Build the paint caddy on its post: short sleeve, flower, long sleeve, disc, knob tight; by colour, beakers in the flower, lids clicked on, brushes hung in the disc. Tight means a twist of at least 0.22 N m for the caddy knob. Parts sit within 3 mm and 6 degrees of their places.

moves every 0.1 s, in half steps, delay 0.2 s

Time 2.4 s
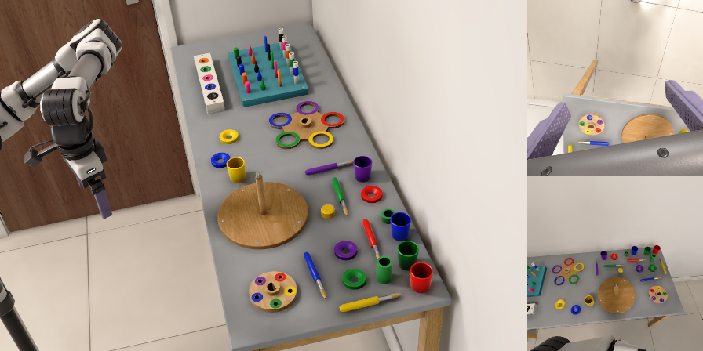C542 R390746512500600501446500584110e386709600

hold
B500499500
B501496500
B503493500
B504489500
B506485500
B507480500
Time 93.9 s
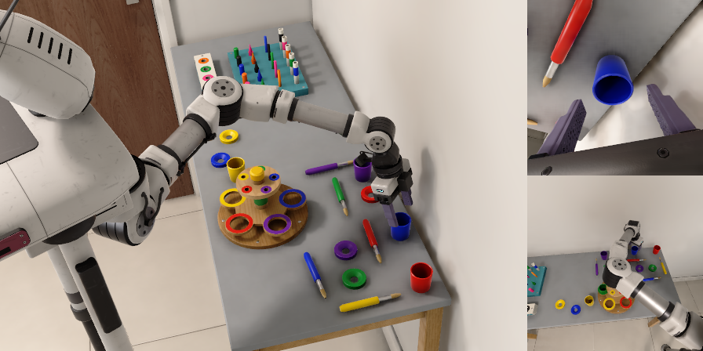C542 R554817554522597486556499583072e454739578

R500524500
R500512500
hold
hold
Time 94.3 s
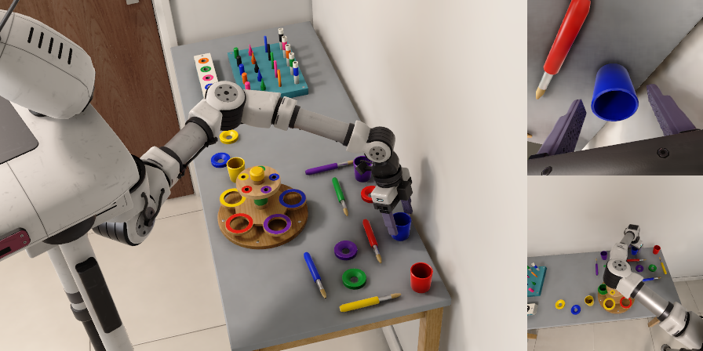C542 R554823554522597486556499583072e455742578

R500500500500500500468
hold
hold
hold
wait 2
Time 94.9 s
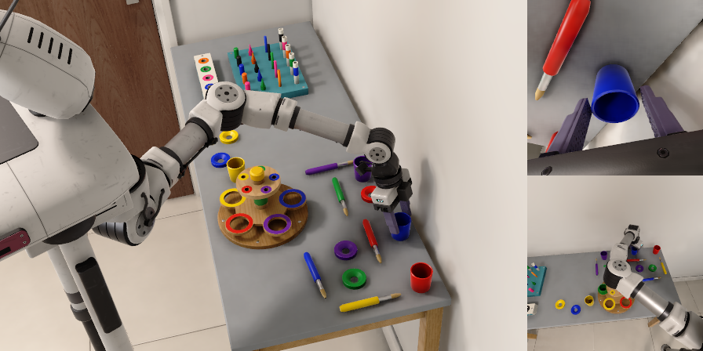C542 R554823554522597486556499583050e455742578

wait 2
R498482502500502500500
R491466505500508500500
R471456520500528500500
R451462533500548500500
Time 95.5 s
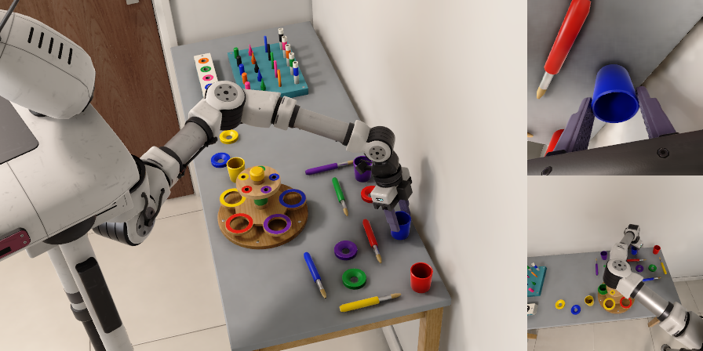C542 R554821554522597486556499583049e455742578

R439466544500560500500
R437470544500564500500
R439474542500566500500
R442478540500566500500
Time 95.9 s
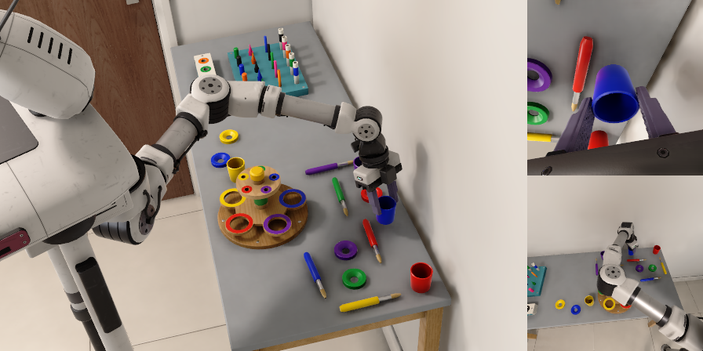C542 R544813561516597480581499559048e447740582

R442480540500568500500
R442482538500568500500
R442486538500568500500
R442492540502566500500
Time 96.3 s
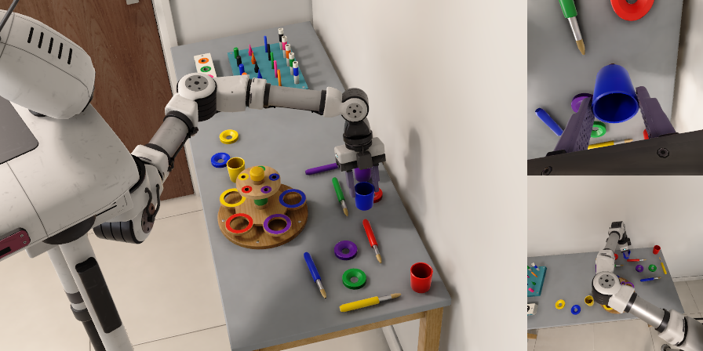C542 R532809569505597474599499515048e439740585

R440496538502566500500
R438496538500566500500
R436498535500568500500
R432500535500568500500
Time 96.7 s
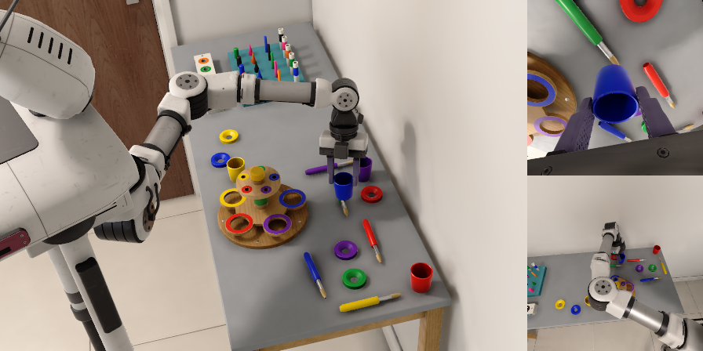C542 R521807576495597475597499475048e434740587

R425504528502566500500
R420508521502566500500
R418512508500562500500
R419516499500554502500e438506509
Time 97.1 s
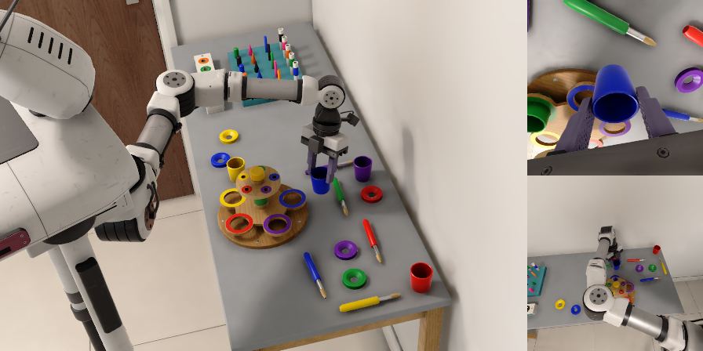C542 R505807584483597482570499429048e426739589

R432514494500532502500e447504507
R451512493
R475506494500502500500
hold
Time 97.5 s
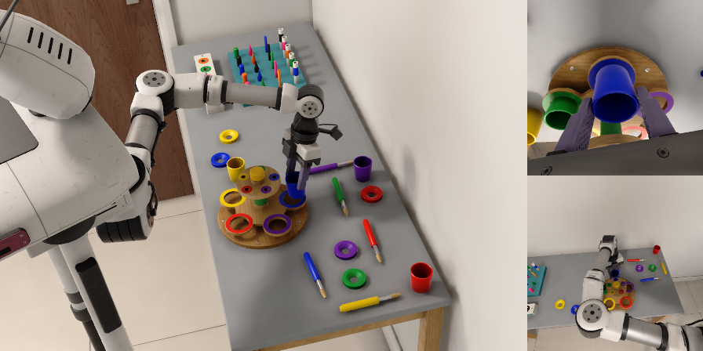C542 R491810584478597488545499411048e414740591

hold
hold
R500512500
R502524500500500502500
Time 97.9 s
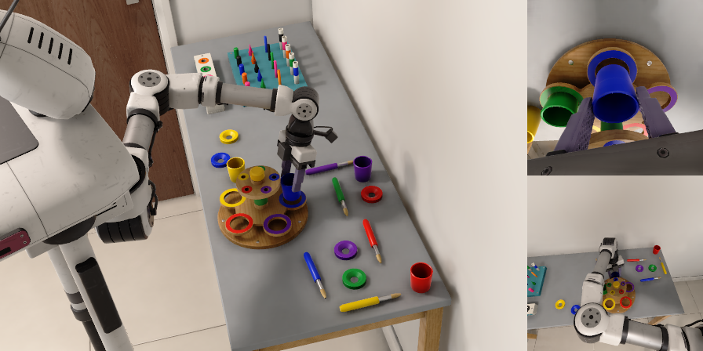C542 R488811583477597488544499410048e411739591

R502534500
R502536500
R500532500
R500524500500500500513
